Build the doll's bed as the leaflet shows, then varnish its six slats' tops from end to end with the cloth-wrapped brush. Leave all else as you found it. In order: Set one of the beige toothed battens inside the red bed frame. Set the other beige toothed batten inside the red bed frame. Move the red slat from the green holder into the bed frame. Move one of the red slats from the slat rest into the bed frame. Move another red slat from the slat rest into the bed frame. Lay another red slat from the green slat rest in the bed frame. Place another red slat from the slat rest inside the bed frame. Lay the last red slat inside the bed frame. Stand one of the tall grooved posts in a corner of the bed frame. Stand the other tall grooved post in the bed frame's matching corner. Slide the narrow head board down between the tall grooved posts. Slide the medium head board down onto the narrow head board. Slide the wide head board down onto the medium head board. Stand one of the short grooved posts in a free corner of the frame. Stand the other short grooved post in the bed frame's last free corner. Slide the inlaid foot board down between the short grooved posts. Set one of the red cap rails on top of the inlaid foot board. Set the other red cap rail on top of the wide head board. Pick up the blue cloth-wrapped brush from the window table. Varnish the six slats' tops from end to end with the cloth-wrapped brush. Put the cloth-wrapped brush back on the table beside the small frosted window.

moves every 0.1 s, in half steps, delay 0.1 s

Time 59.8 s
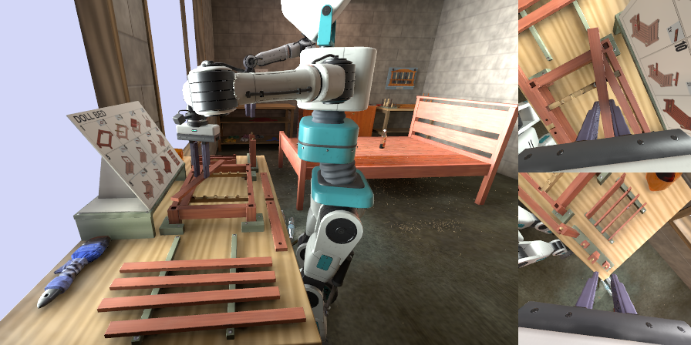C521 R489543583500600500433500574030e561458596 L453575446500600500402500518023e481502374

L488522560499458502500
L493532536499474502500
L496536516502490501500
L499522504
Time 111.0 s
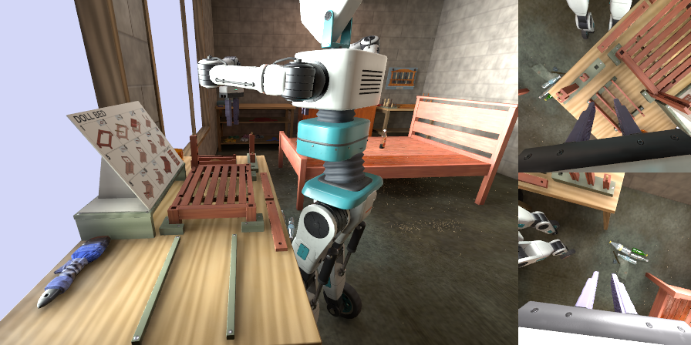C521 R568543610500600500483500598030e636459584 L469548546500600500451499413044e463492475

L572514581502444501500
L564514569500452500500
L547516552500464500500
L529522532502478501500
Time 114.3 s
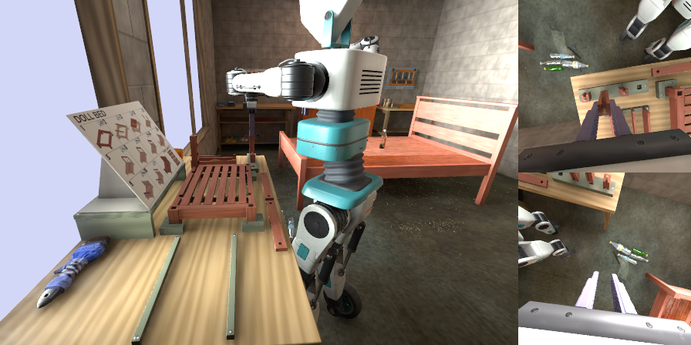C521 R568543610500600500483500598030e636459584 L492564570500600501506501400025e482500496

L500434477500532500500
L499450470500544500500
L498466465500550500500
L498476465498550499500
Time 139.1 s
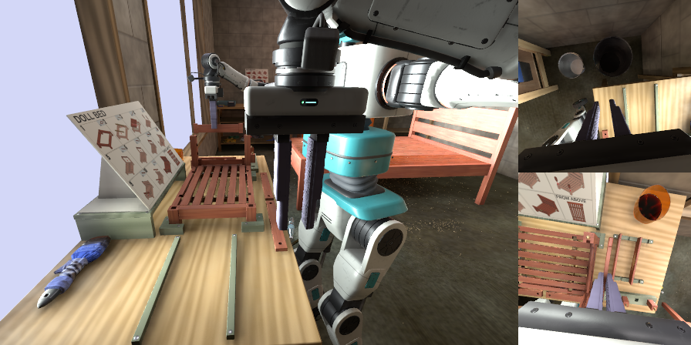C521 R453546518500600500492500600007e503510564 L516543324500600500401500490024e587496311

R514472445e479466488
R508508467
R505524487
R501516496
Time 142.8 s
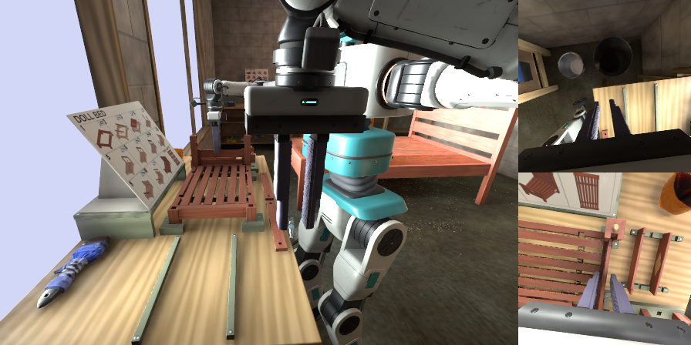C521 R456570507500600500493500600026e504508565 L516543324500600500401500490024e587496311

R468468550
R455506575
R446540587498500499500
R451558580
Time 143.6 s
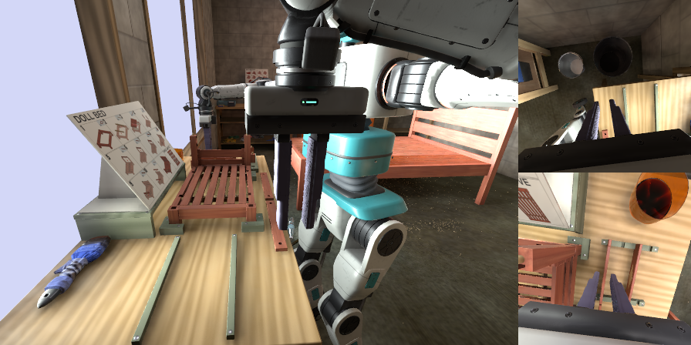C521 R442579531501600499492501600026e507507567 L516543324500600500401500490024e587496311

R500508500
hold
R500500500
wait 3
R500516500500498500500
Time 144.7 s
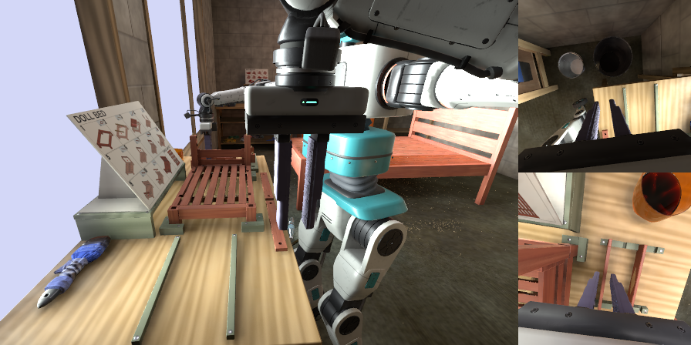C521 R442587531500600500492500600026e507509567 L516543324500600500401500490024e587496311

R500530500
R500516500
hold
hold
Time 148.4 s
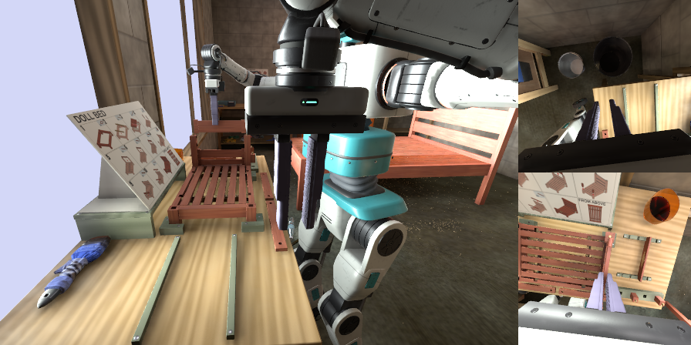C521 R456541507500600500492500600007e499502562 L516543324500600500401500490024e587496311

R500516500
R500518500
R500530500
R500544500
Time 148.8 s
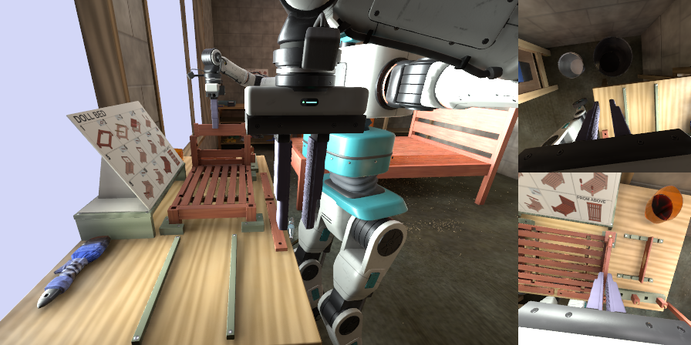C521 R456546507500600500492500600007e500503562 L516543324500600500401500490024e587496311

R500550500
R500548500
R500538500
R500524500
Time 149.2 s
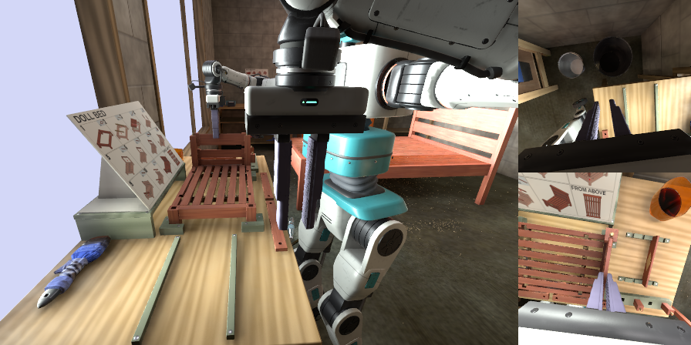C521 R456556507500600500492500600007e502504564 L516543324500600500401500490024e587496311

R500512500
hold
hold
R500502500500500500537
hold
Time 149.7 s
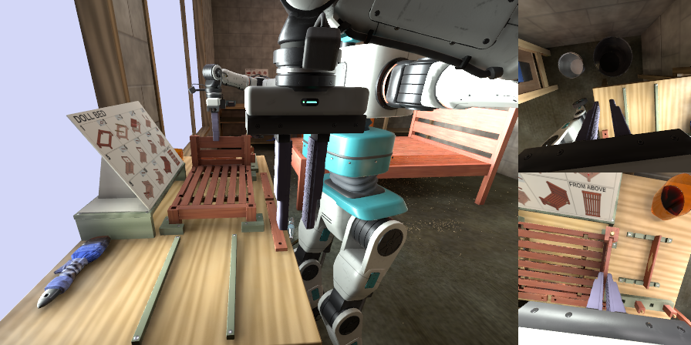C521 R456558507500600500492500600007e502505564 L516543324500600500401500490024e587496311

hold
hold
hold
hold
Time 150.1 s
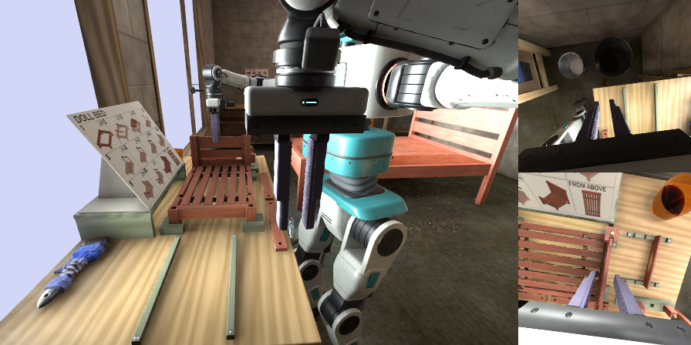C521 R456558507500600500492500600044e502505564 L516543324500600500401500490024e587496311

R500496500
R500476500
R501454503500498500500
R511446515500486500500
R523452530500472500500
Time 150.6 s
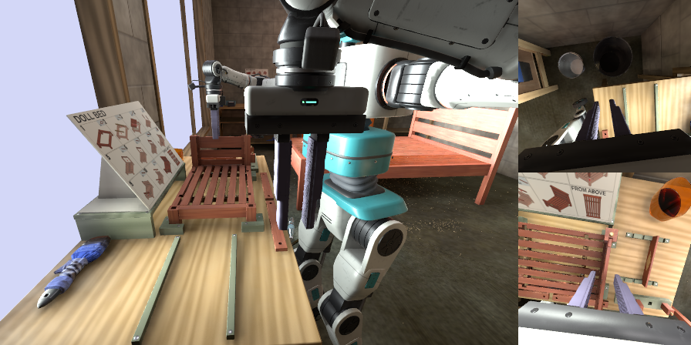C521 R456555507500600500491500600044e502504564 L516543324500600500401500490024e587496311

R535478543501458498500
R542504554501448498500
R546520560500442500500
R550526561500438500500
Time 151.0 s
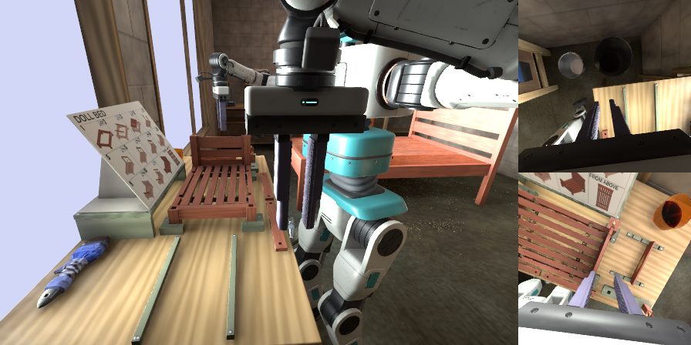C521 R463548516500600500462500593044e511500570 L516543324500600500401500490024e587496311

R551526564500436500500
R549524563500436500500
R549524563501438498500
R551526564501438498500e587470507
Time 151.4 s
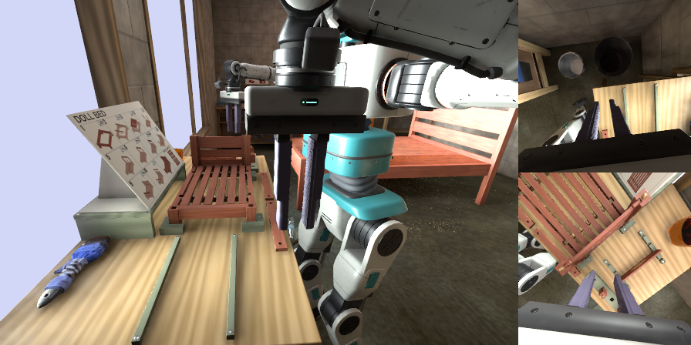C521 R474554530499600500424499565044e532491577 L516543324500600500401500490024e587496311

R551526564500436500500e589476501
R550528561500436500500e584480497
R546536560500440500500e573484493
R541546556500446500500e563488492
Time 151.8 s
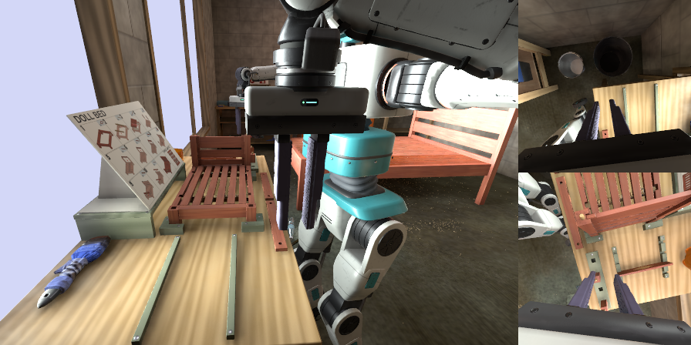C521 R485559544499600500403499523044e552485578 L516543324500600500401500490024e587496311

R533560544503458499500e538494495
R523568530503470499500
R511560515500484500500
R506544507500494500500
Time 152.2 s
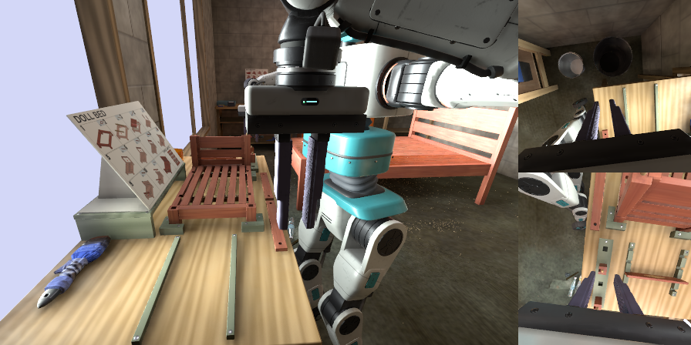C521 R492572553499600500400499491044e561483577 L516543324500600500401500490024e587496311

R502524501
hold
hold
hold
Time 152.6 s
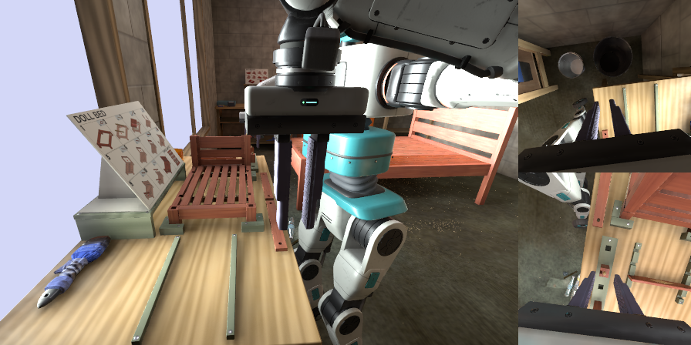C521 R493578554499600500401499488044e560483577 L516543324500600500401500490024e587496311

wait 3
R500518500500502500500
R500538500502504501500
R499550502502504501500
R500552500500504500500e479514505
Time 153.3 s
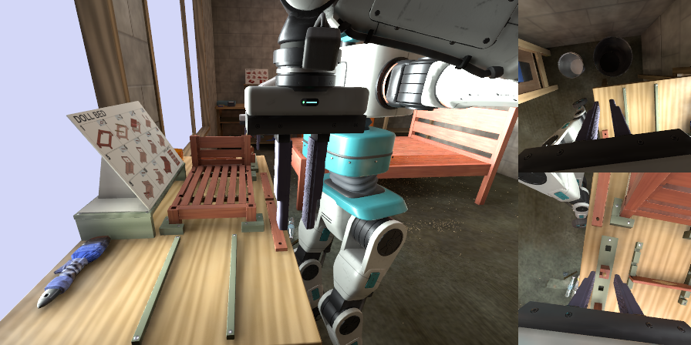C521 R493581554499600500401499489044e558484577 L516543324500600500401500490024e587496311

R500544500
R500532500
R502518501
hold
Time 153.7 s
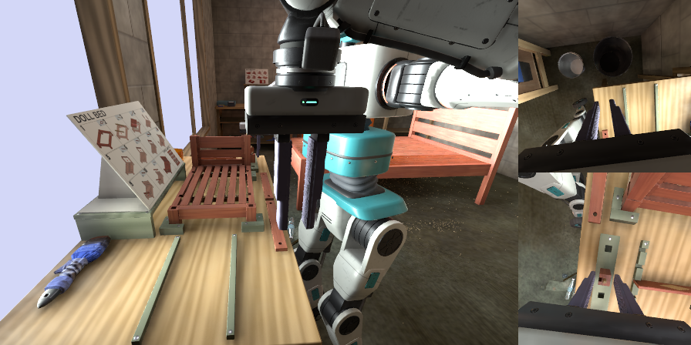C521 R493592554500600501400500492044e553486578 L516543324500600500401500490024e587496311

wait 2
R500500500500500500460
R498500499500500500460
R500500500500500500460
hold
R500500500
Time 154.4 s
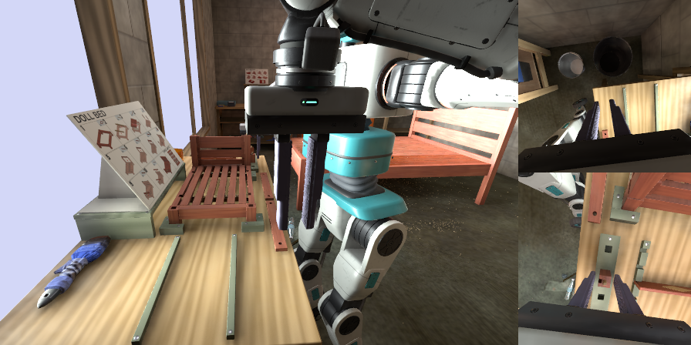C521 R493593554499600501400499492044e553486578 L516543324500600500401500490024e587496311

R500500500500500500475
hold
hold
R500486500
R500464500
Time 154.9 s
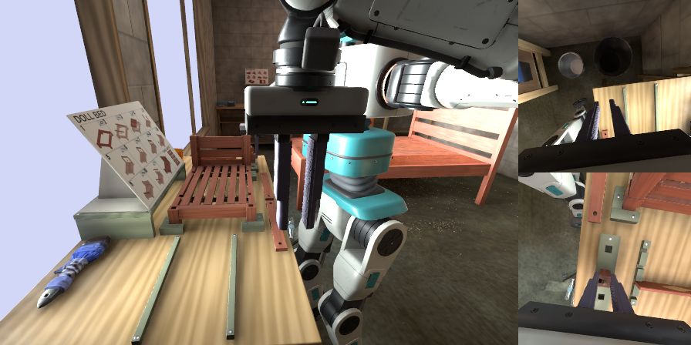C521 R493593554499600501400499492025e553486578 L516543324500600500401500490024e587496311

R500442500
R498428499e532492495
R499420497e530496494
R500418496e526494495
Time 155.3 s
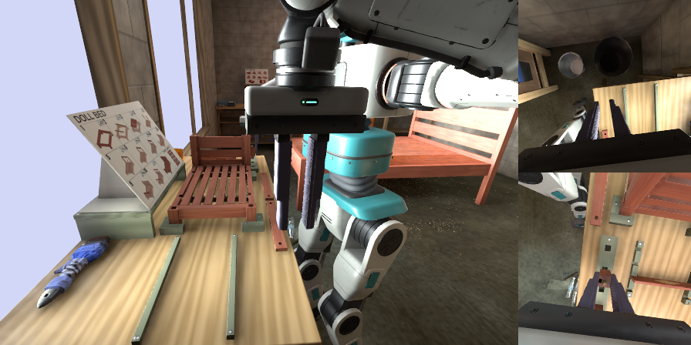C521 R493581554499600501400499492025e559484577 L516543324500600500401500490024e587496311

R498414493e521494495
R496412492e514496497
R496410488e503500499
R494408483
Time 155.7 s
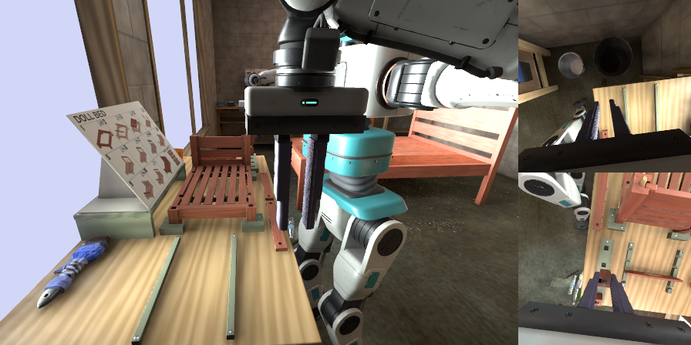C521 R493562553499600501400499492025e564483576 L516543324500600500401500490024e587496311

R490408475
R486408463
R477418442
R467440417
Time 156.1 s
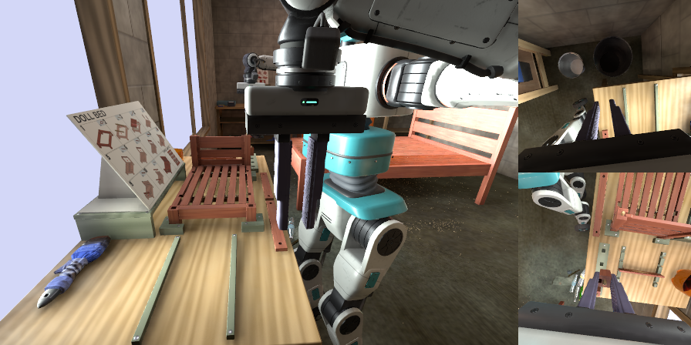C521 R491542547499600501400499492025e560482576 L516543324500600500401500490024e587496311

R461468398
R457494386
R457512381
R457522386498500499500
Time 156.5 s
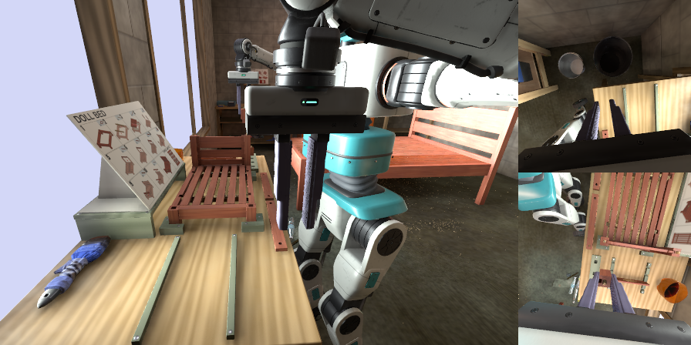C521 R483533527499600501400500492025e534487577 L516543324500600500401500490024e587496311

R458528390e350588433
R459530388e375558423
R458532384e394530418
R459538382e412510420
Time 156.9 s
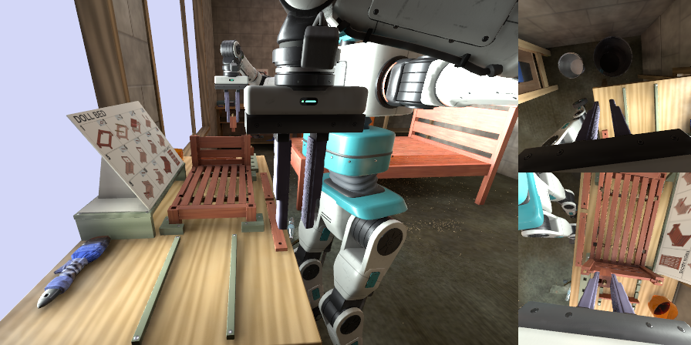C521 R475538506500600501400500492025e501504563 L516543324500600500401500490024e587496311

R458540384e428490424
R457540386e438474421
R457540386e446472422
R457542386e450490411
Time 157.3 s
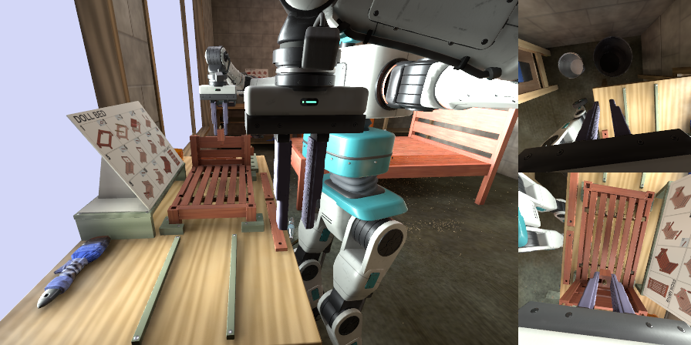C521 R466546480500600502400500492025e483503545 L516543324500600500401500490024e587496311

R457542386e456508402
R457542386
R457542386
R457542386
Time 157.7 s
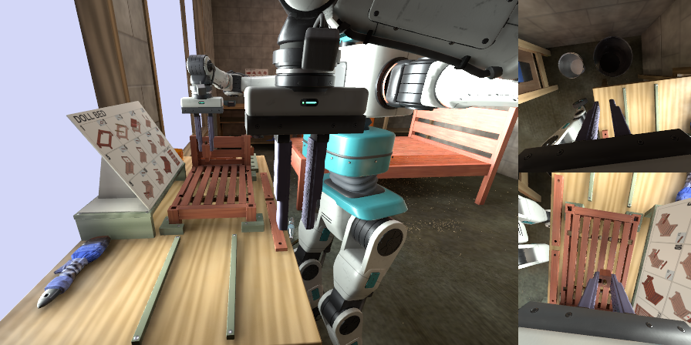C521 R455556452500600502400501492025e473503523 L516543324500600500401500490024e587496311

R457542386
R457542388
R460540391
R464538403
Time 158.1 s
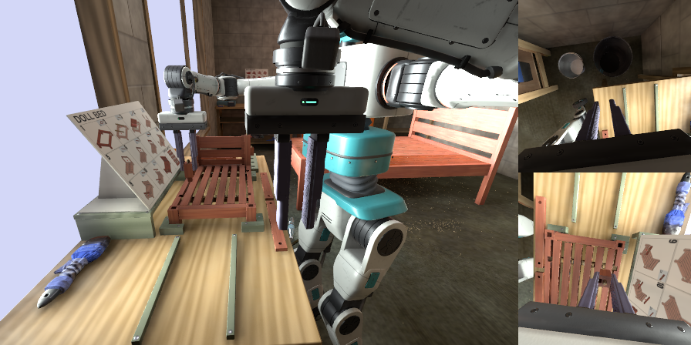C521 R446564428501600502400501492025e471505497 L516543324500600500401500490024e587496311

R471536425
R480536452
R488530474
R493516491
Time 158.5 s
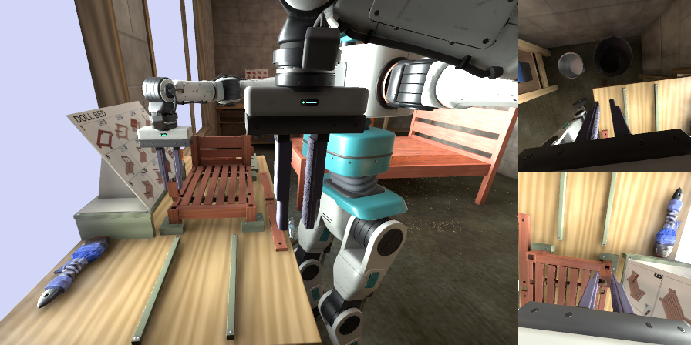C521 R441572411500600502400500492025e475506477 L516543324500600500401500490024e587496311

R496506499498500499500
hold
hold
hold
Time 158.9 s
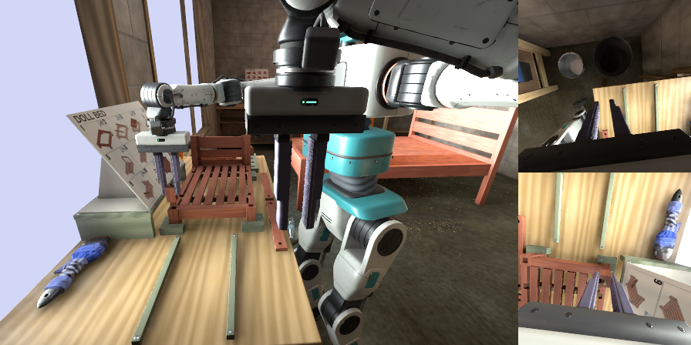C521 R440574410500600501400500492025e475507476 L516543324500600500401500490024e587496311

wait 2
R499508502
R499518504
R499522504
R499520502
